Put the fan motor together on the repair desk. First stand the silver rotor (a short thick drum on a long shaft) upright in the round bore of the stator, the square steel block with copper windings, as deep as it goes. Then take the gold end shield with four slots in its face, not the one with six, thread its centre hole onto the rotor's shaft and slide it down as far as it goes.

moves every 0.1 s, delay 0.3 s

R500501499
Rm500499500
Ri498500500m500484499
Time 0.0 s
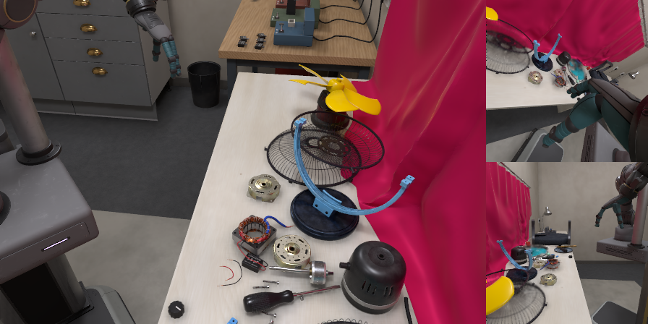C539 R458588452500600500561500421081t513490603i518589604m503590605e411536399

Ri496500500m500463488
Ri496500500m501452468
Ri497500500m502463463
Rm502482472
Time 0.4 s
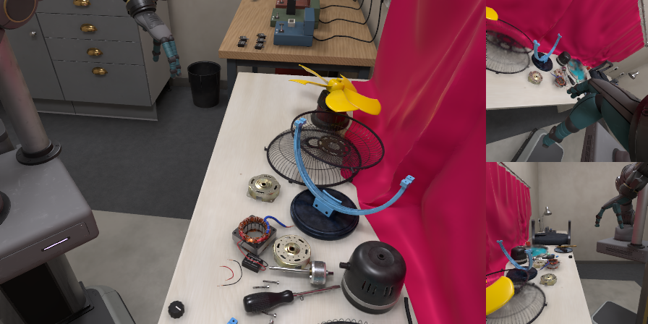C539 R458588452500600500561500420081t513490603i517589604m503581605e411536399

Rm501495487
Rm500498494
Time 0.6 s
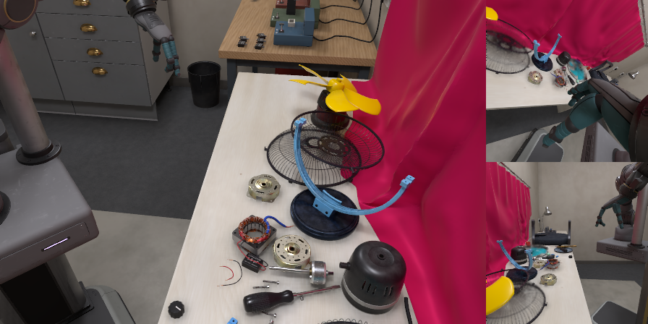C539 R458588452500600500561500420065t513490603i514589604m504546586e411536399

Rm500500495
R503503495500501499500t500506501i499495501
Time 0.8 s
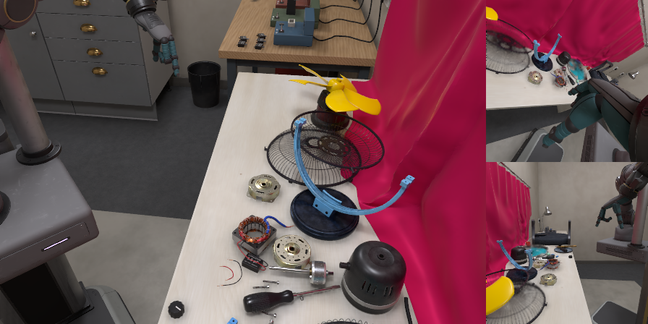C539 R458588452500600500561500420061t513490603i513589604m505537568e411536399

R508507488501503499500t500511501i499489501
R516513477501505497500t500512501i500488501
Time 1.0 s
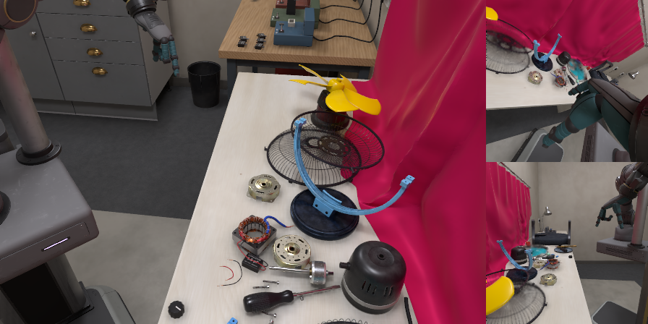C539 R458588452500600500561500420060t513489603i513589604m505536565e411536399

R525521465502508496500i500492501
R533526455502510494500t500510501i500491501m500500499
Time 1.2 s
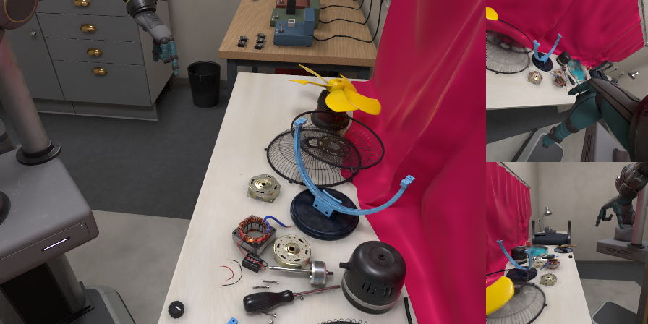C539 R458588452500600500560500420056t513492604i513586605m505537562e411535398

R538530449502512493500t500502500i500497500m500500501
R540532445502512493500t500504500m500500501
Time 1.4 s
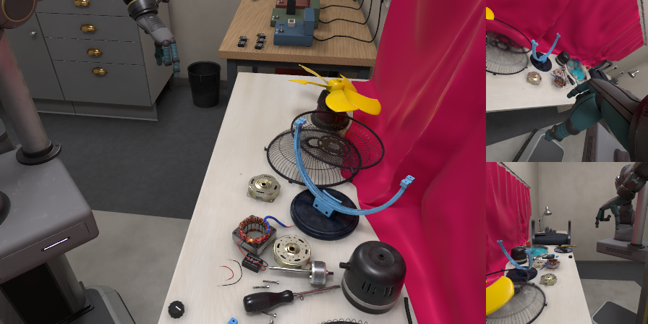C539 R461590449502600501558499419044t513500605i513577605m505537562e411534396

R540533444502512493500t500501500i500501500
R541533443502513493500t500514499i501487499m500500498
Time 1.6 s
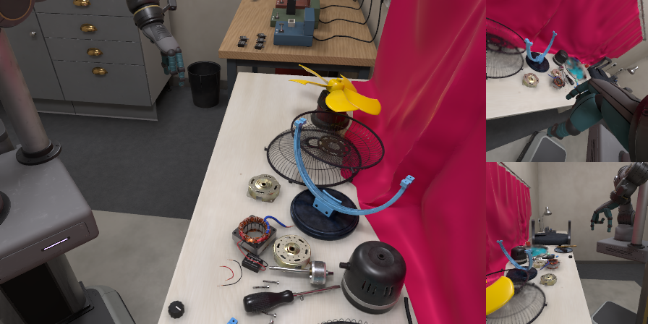C539 R466594442505600502554499416038t513504605i513573606m505537562e412533392

R541533444502513492500t500500499i500499500m500500499
R541533444502513492500t500506500i500494500
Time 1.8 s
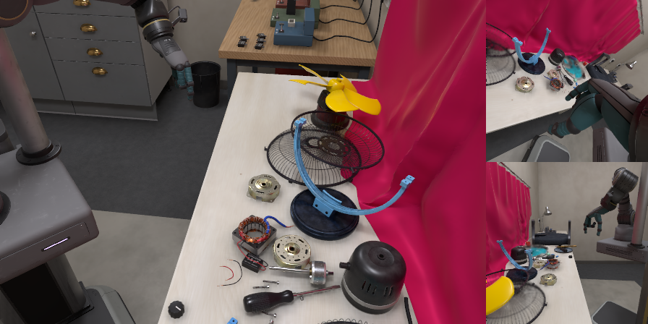C539 R472599434509600502548498412037t513506605i513573606m505537563e414532390

R541533444502513492500t500494500i500506500m500500501
R541533444502512493500
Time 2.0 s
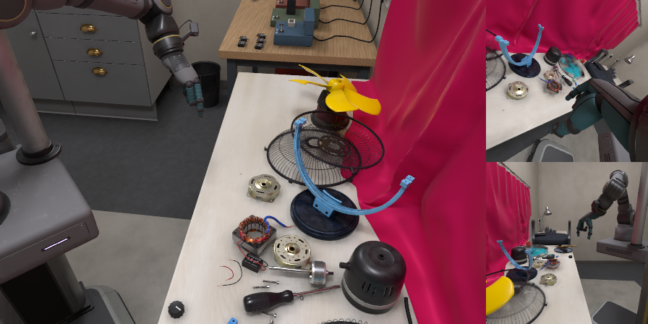C539 R479604426512599502542497409028t513511605i513567606m505537562e416533387

R541533444502512493500
R541534444502512493500i500502500
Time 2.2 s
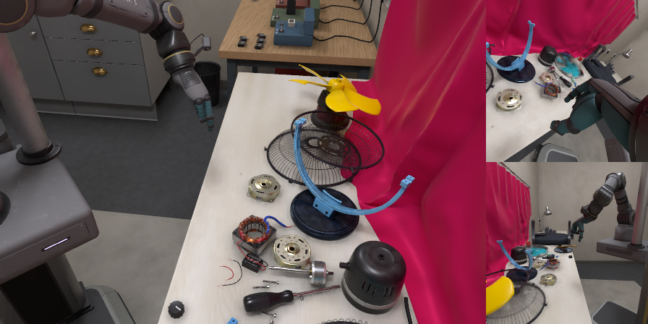C539 R485609417517599502535496407029t513511604i513568606m505537562e418534386

R541533444502513492500e524520487
R541533444502513492500
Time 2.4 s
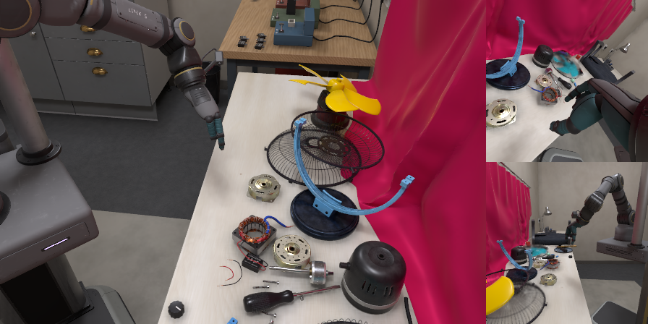C539 R491614409520598502529496404033t513508605i513571606m505537562e421536384

R541533444502513492500
R541534444502513492500
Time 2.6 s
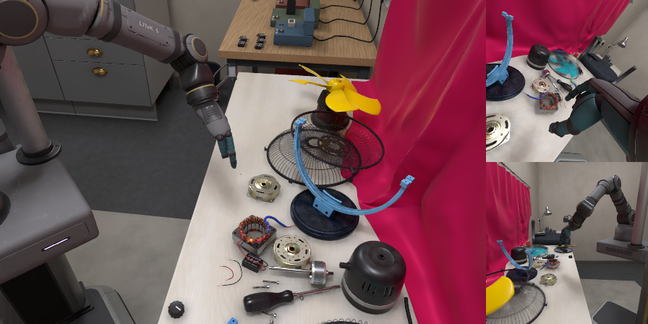C539 R498619401524597502523496403035t513507605i513572606m505537562e424538382

R541534445502512492500
R540533446502512492500
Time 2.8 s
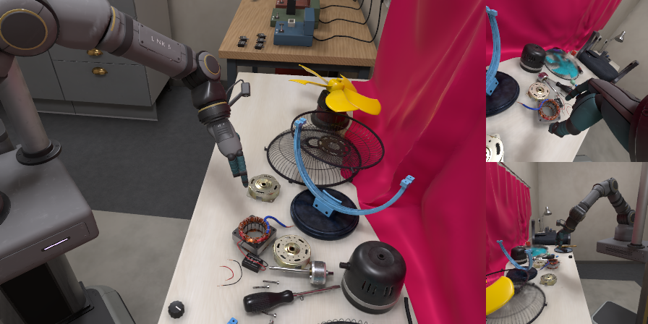C539 R504624392528596501516496401035t513507605i513572606m505537562e428542380

R539532447502512492500
R535529452502511493500
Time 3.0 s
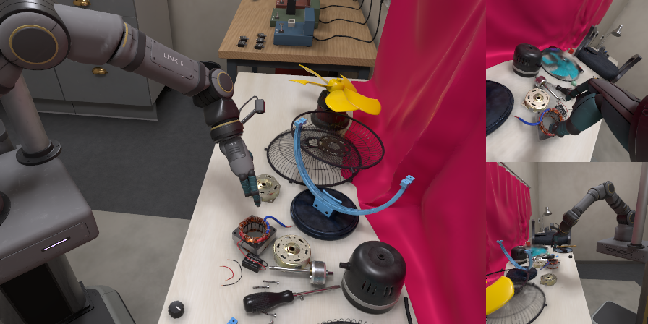C539 R511629384532595500509497400035t513507605i513572606m505537562e432547379

R531526458502510494500
R524520467501507495500
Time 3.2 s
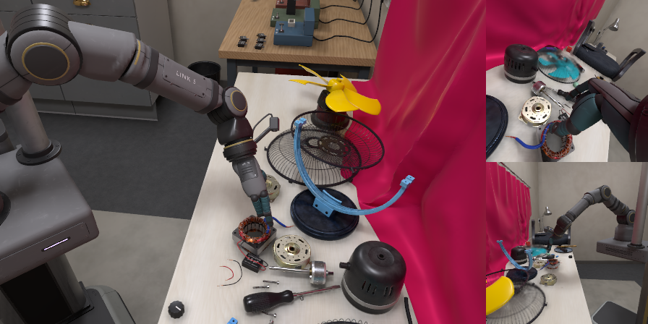C539 R517633376535594499502498400035t513507605i513572606m505537562e436553377

R517514477501505496500
R510509486500503497500
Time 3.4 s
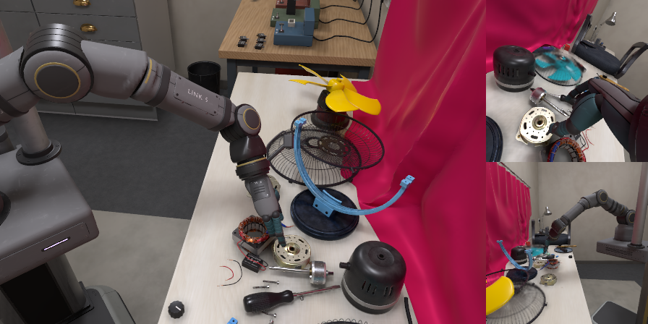C539 R523638368538592498496499400035t513507605i513572606m505537562e439559375

R506505491
hold
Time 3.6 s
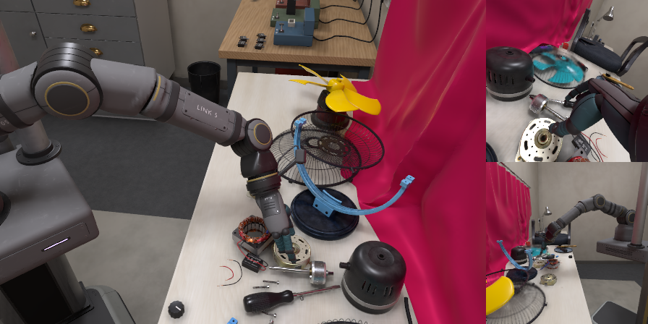C539 R527641363540592496492500400035t513507605i513572606m505537562e441563374

hold
hold
